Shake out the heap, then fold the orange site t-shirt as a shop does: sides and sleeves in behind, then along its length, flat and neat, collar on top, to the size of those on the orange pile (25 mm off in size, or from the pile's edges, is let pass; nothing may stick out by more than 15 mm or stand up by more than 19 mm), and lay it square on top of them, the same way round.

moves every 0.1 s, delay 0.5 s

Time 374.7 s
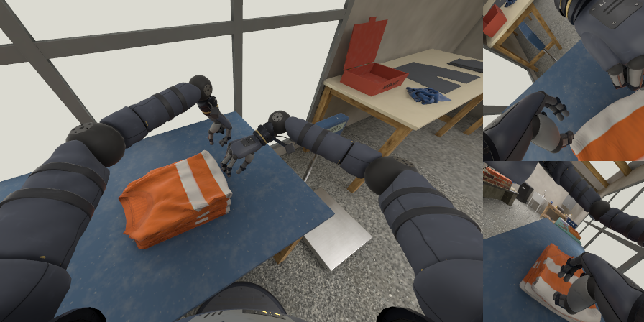C548 R493620339466593483417462459026t515526624i524567625m506567625r490541566l478539560e585583306 L475620376466593484417463459026t515474624i524432625m507433625r490460566l479461559e425565312 E500548

Lt537442461i502442475m498431485r493422546l487460544
Lt504441455i500461476m498444479r492402517l479423524
Lt487460469i500481483m498470482r496423488l484424498
Lt488481485i500491491m499488490l494457485
Lt494494495m500491491r500489491l500485487
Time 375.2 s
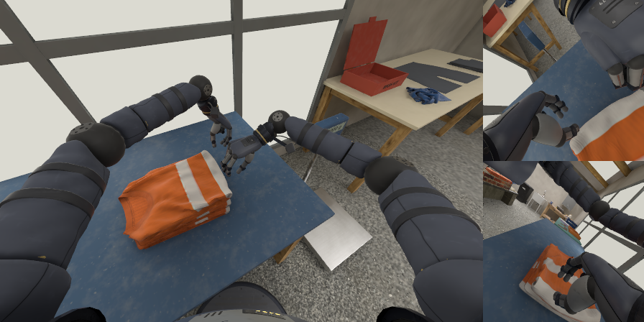C548 R493620339466592483417462459026t515526624i524567625m506567625r490541566l478539560e584583306 L475620376466593483417462459036t552455618i526398624m507409630r490459586l480461568e425565312 E500548

Lt498498499m500494493r500494494l501495494
Rt515505501i501511501m500505502r500499501 Lt498499500l501495494
R500500500t539524492i503536498m500522504r500497515l500500504 Lt499500501
Rt550544477i503560485m500554499r497523547l497508530 Lt501501501
Rt537558461i502559475m498569485r493575549l487543544 Lt500500501
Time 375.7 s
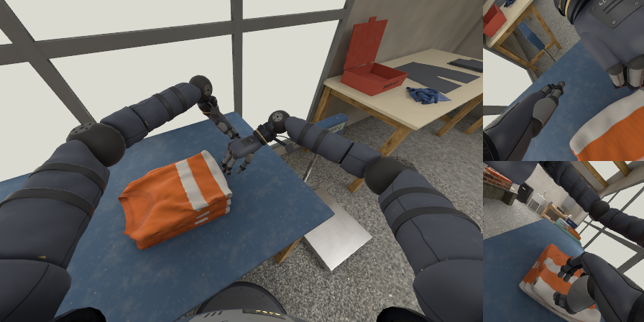C548 R493620339466592483417462459026t515526624i524567625m506567625r490541566l478539560e584583306 L475620376466593483417462459028t557397574i527357597m504351607r482360602l459382591e425565312 E500548

Rt504559455i500539476m498556479r493605514l479573527
Rt491538469i500519483m498530482l483572500 Lt500500499
Rt490517485i500508492m499512490 Lt497499500
Rt492505498i500504496m500509491r499510491l499518487 Lt495498500
Rt495502500l501507493 L499499499
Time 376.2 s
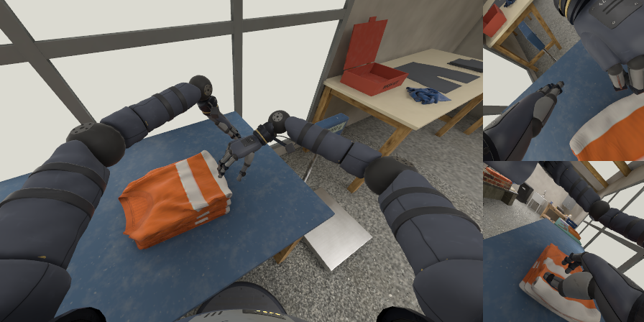C548 R493620339466592483417462459041t568564605i527624614m506617626r487560613l476546590e584583306 L475620376466593483417462459030t556396575i527356597m504347602r482356598l461379588e425565312 E500548

R499499501500502499500t496502500 L493498494502497499500t499500500
R499497503501505499500t498501500 L485495488503494497500t502501500
R498495505501509498500l500501499 L474492480504491495500t503501500
R498494506500512498500 L467490475505488494500
R498494507500513498500 L464489472505486493500e442499469
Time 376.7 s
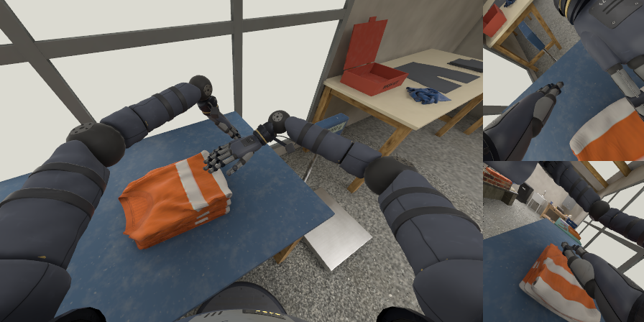C548 R493620339466592483417462459030t557603575i527643597m504652603r482645598l459621587e584583306 L475620376466593483417462459028t553395575i527356597m504347602r482355598l461379588e425565312 E500548

R498494507501513498500 L465489472505486493500e446497465
R498494507501513498500 L466489472505487493500t501500500e452498463
R498494507501512498500 L466490472505487493500e456497460
R498494507501512498500 L465490472505487493500t501500500e460498457
R498494507500513498500 L466490472505487494500t499500500e465497456
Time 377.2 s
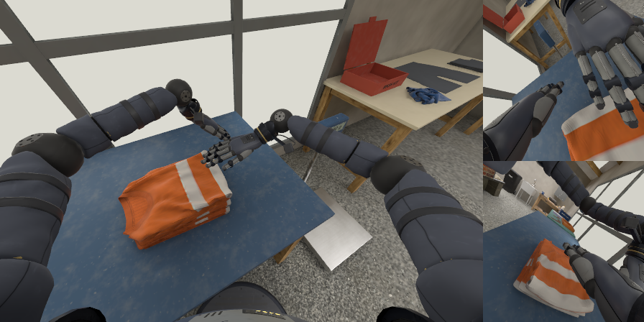C548 R492618342467594490410465474030t555604575i527644597m504653602r482645598l460623585e588581305 L462616366478597486423474441029t556396575i527356596m504347602r482355598l461379588e400566301 E500548

R495494508500514498500 L472492473505487495500
R493496509500515498500 L479494475505486496500
R491496510500516498500e498482505 L484496476505486497500
R489495511500516498500e496478506 L487498477506487497500
R488495511500516498500 L488498477506487497500
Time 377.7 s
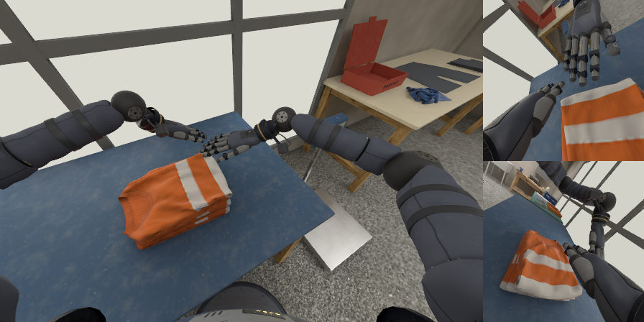C548 R491614347469595498405469496030t555604575i527644597m504653602r482645598l460623585e592576305 L443610351493600493438490422030t556396574i527356596m504347602r482355598l461379588e376564278 E500548

R487495510500516498500 L488498477505486497500
R487495509499517498500 L489498477505486498500
R489495510499517498500 L490498477506487498500
R491496508500513498500 L491498482505490498500
R493497506500509499500e489488505 L494499487503492498500
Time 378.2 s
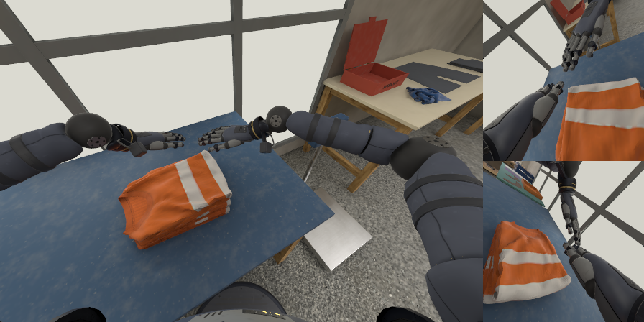C548 R486612353474596506407473524030t555604575i527644597m504653602r482645598l460623585e591567307 L435608338500600504460504408030t556396574i527356596m504347602r482355598l461379588e366562258 E500548

R496499503500505500500e494493503 L497500493
R499499502500502500500
hold
hold
R499506501501501500500 L501507498502499500500
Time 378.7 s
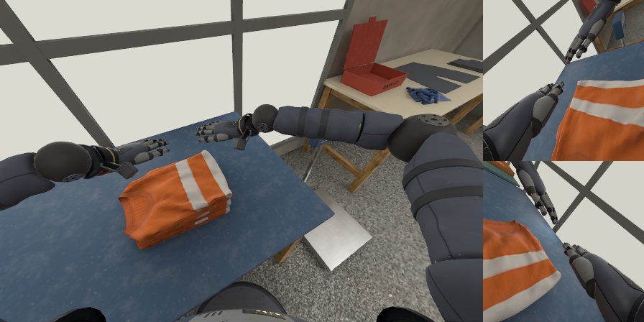C548 R481610357479597511415476547030t555604575i527644597m504653602r482645598l460623585e584557311 L430607328502599514481514403030t556396574i527356596m504347602r482355598l461379588e362560245 E500548

R496513502501503501500 L501516494503497500500
R493522504501505502500 L502527490505495500500
R492527506501506502500 L502534488506494499500
R491529506502507502500 L504537487507494499500
R491529506502507503500 L503536487507493500500
